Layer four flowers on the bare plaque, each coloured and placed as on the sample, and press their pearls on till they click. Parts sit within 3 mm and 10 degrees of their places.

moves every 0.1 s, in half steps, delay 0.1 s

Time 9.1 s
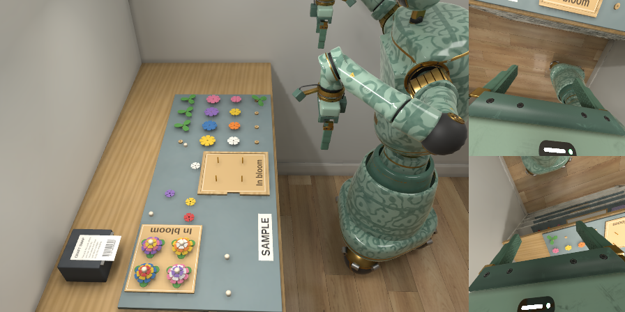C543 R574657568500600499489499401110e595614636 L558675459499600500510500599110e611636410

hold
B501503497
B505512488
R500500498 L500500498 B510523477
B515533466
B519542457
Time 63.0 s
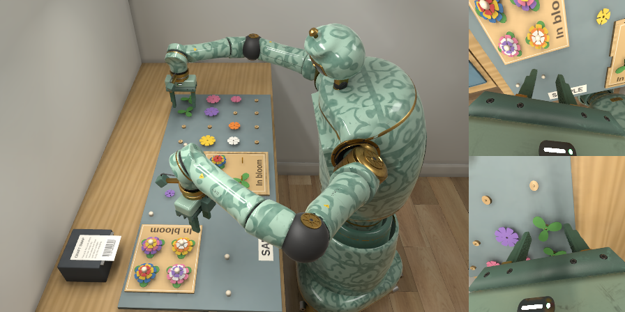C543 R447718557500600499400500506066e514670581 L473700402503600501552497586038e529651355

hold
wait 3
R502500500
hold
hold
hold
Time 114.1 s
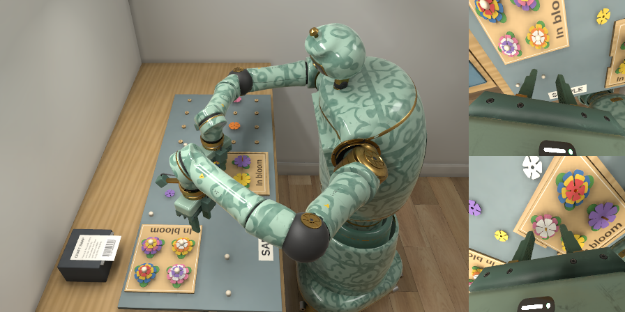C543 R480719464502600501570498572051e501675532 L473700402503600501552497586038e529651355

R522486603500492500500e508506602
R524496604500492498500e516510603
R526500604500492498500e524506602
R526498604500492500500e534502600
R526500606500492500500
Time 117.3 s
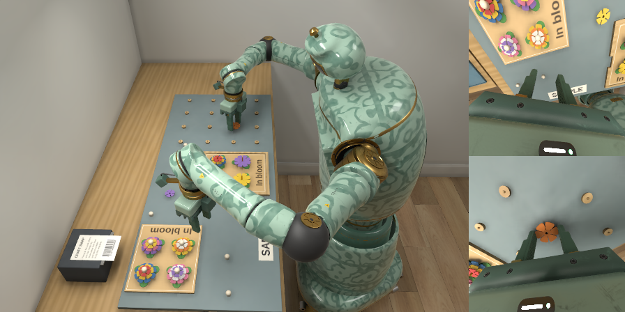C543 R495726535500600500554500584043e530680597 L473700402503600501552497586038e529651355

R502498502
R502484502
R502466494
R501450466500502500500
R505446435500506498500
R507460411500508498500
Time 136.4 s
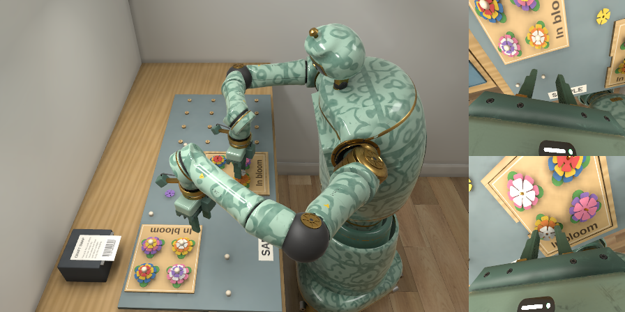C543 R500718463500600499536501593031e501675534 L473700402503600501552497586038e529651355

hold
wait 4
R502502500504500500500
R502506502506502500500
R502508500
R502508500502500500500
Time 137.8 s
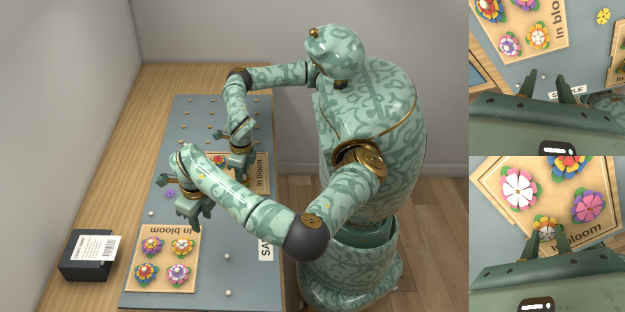C543 R501722463501600503536497593031e501676533 L473700402503600501552497586038e529651355

R502500500
hold
hold
hold
R500500500500500500510 L495508518500512500503
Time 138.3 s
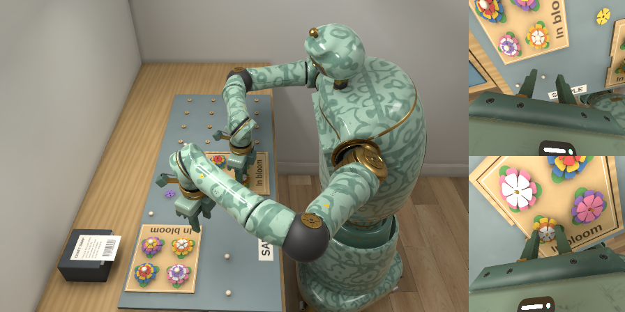C543 R501723463500600503536497593031e501677533 L473700402503600501552497586038e529651355

R500496500500500500509 L487520541500526502500
R500480502 L481528560500534502500
R503462508 L477534570500536502500
R507460540 L478536574500538502500
R510466575498500500540 L476536574500538502500
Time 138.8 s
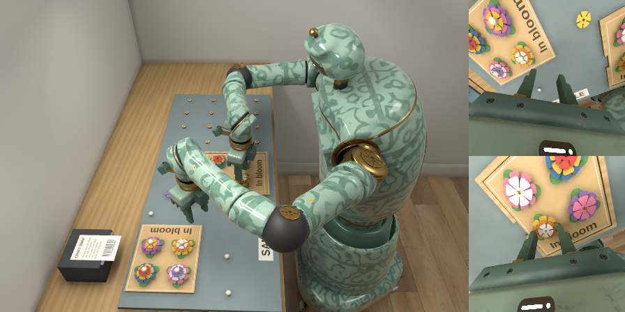C543 R501718465500600503536497593040e501674533 L469707415502600501572498569041e521653362

R513476593498500500540 L476536576500538502500
R516484599500500498540 L476536576500538502500
R516484599500500498530 L476530572502538504500
R516482599e528498596 L477526568502538504500
R516480599 L482524554500534502500
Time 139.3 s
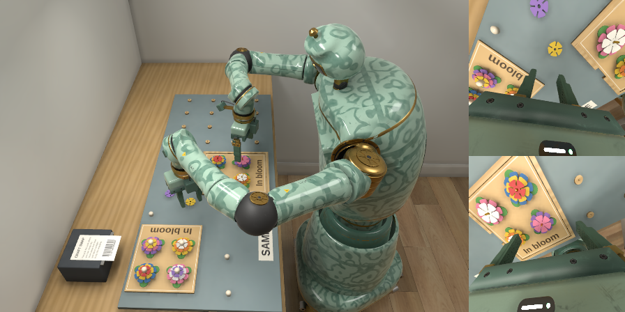C543 R504712490500600501536499593110e503671557 L462716435501600501592499539041e508659376

R516480599 L487522539500530502500
R516478599 L492516525500522502500
R516478597 L497510514500514502500
R516478599500500500500 L499504508
R516478599
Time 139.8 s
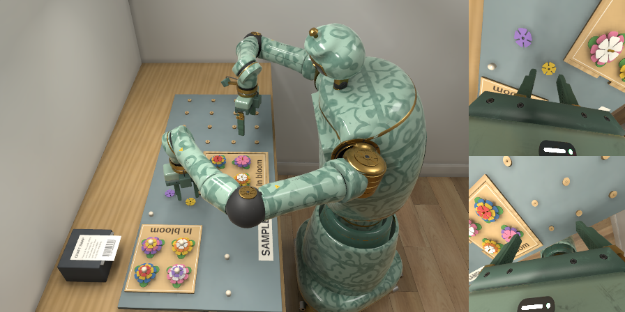C543 R508707516500600501536499593110e516669582 L460721444500600500598500519041e503664384

R516480599 L502498500
R514480597
R513480593500500498500
R515482587
R514484573
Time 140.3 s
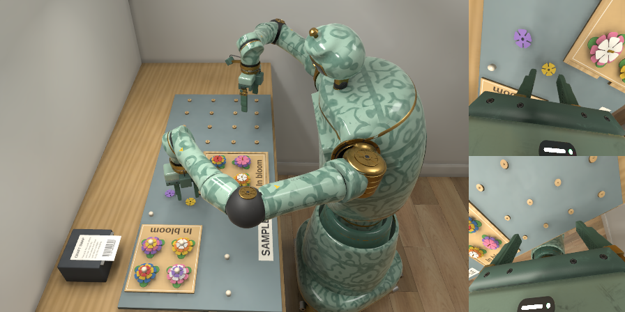C543 R511702541500600500536500593110e538665603 L460721444500600500598500519041e503664384

R510488557
R505492538
R504494524
hold
hold
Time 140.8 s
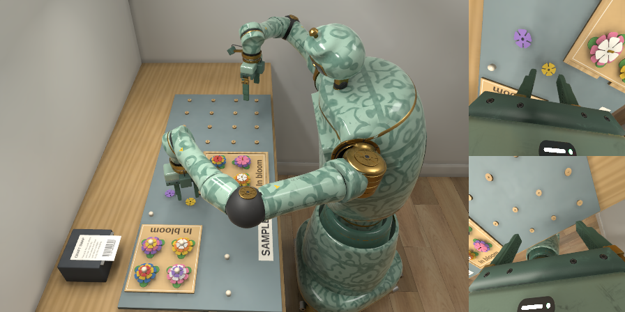C543 R513699553500600500536500593110e551665610 L460721444500600500598500519041e503664384

R500500500
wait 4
L502500498
hold
R502498500
L502498500
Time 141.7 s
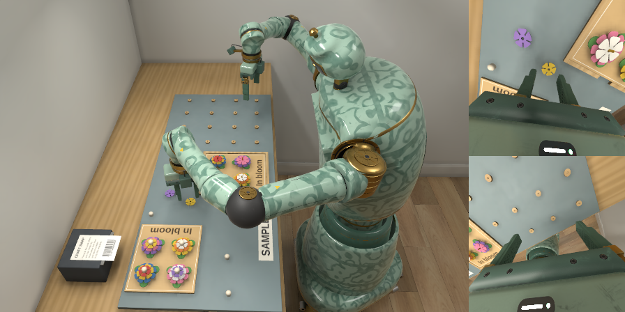C543 R513699553500600500536500593110e551665610 L460721443500600500598500519041e503664384

hold
L502504502
L504516504
L504522504
L504518504
L504514502500502500500
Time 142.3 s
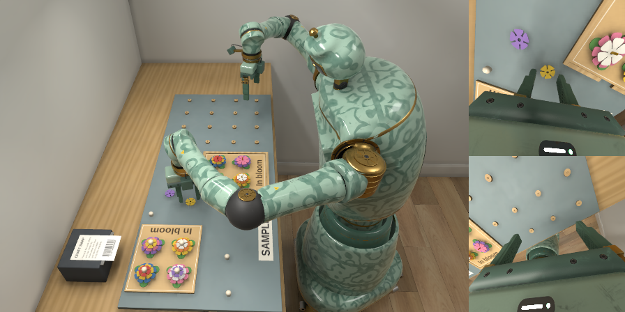C543 R513699553500600500536500593110e551665610 L460725444500600500598500519041e503666384

L502516500
L500516500
L500510500
L502504500
L502502500
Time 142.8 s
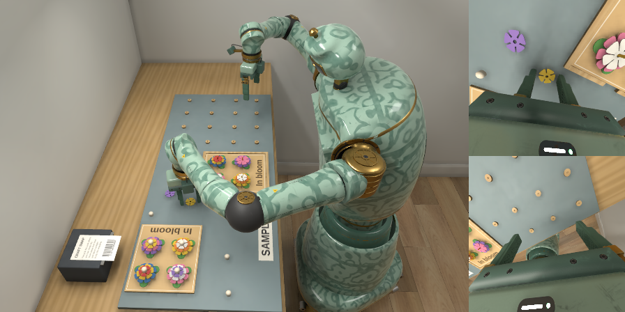C543 R513699553500600500536500593110e551665610 L460728444500600500598500518041e503668384

hold
hold
L500498500500500500485
hold
hold
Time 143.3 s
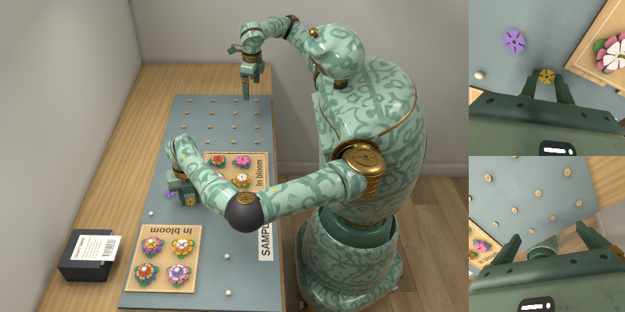C543 R513699553500600500536500593110e551665610 L460729444500600500598500519030e503668384

L502498500
L502496500
L502484500
L504466504500498500500
L522448520500494500500
L541438541500488502500
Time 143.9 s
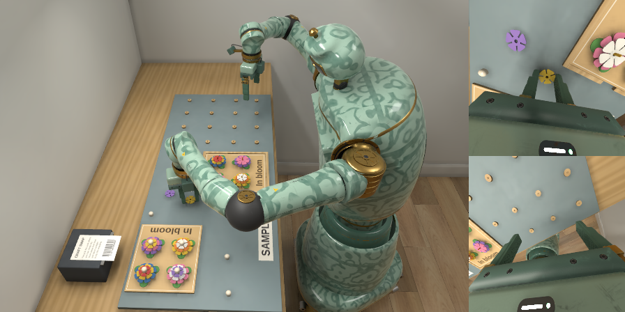C543 R513699553500600500536500593110e551665610 L461725445500600500598500519030e503666384

L559452558500486500500
L569472567500484500500
L574488572500482500500
L574494572500482500500
L576498574500482498500
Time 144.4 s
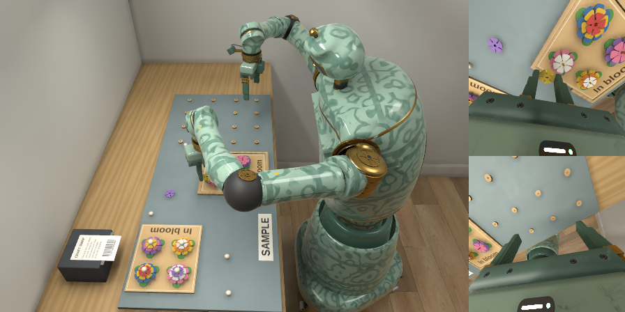C543 R513699553500600500536500593110e551665610 L474715458499600500595501530030e502656391

L576500574502482498500
L570502569502482500500
L565506563502482500500
L554510552502484500500
L541514541502486500500
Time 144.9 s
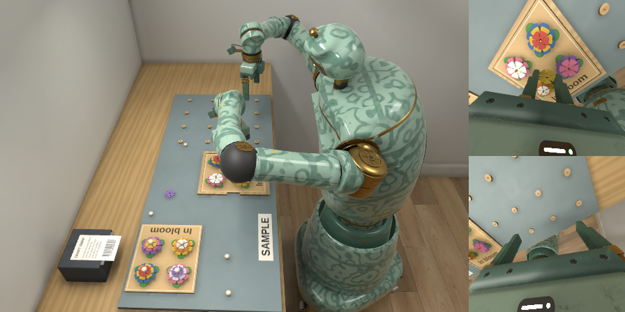C543 R513699553500600500536500593110e551665610 L495716479499600500588501548030e500649406

L526512526500490500500
L515508515500494500500
hold
L504500502
L502500500
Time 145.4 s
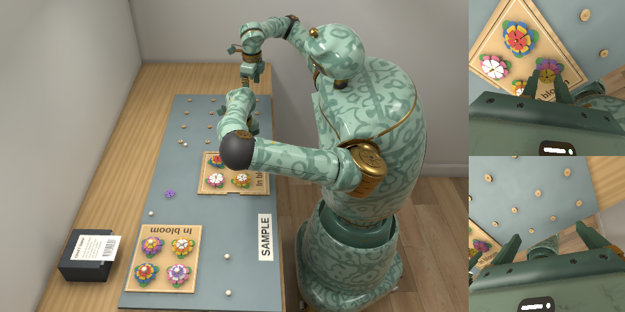C543 R513699553500600500536500593110e551665610 L502719485499600500584501555030e499648413

hold
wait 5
L504502500500498500500
L506504502
L504504502498500500500
L502504500
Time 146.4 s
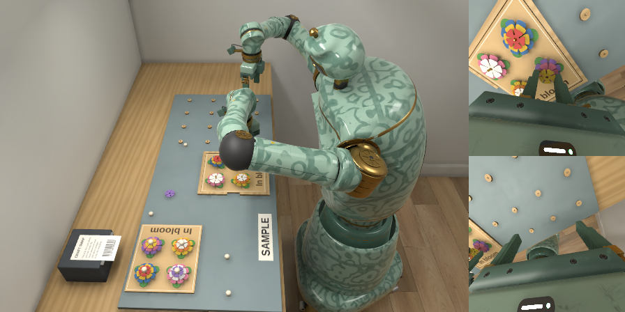C543 R513699553500600500536500593110e551665610 L502719486500600500583500556030e499649414

L502504498
L502506498
L502512500
L502516500
L500514500
